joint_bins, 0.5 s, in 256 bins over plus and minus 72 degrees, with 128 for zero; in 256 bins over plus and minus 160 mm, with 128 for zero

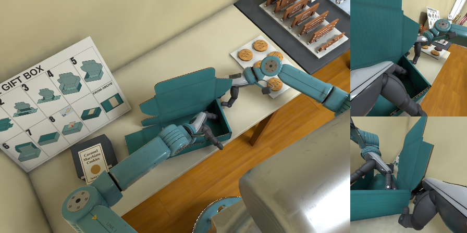R joints 33 36 -35 90 96 -55 -25, 473 -110 27, -24 56 -79, 70 66 26, 13, tips 18 27 107, 17 67 108, 6 44 74. L joints 67 32 -90 109 55 -38 77, 379 -55 37, -44 -56 -70, -88 41 23, 96, tips 15 13 123, 21 -108 123, 4 -105 125. Torso joints 294. Base. Camera 130 179 900, 39 -14 -91, -47 -88 -6

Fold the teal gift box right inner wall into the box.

128 128 128 128 128 128 128 33 128 128 128 128 127 128 128 128 128 119 127 135 134 106 119 150 255 128 128 128 128 128 129 128 127 129 128 128 128 128
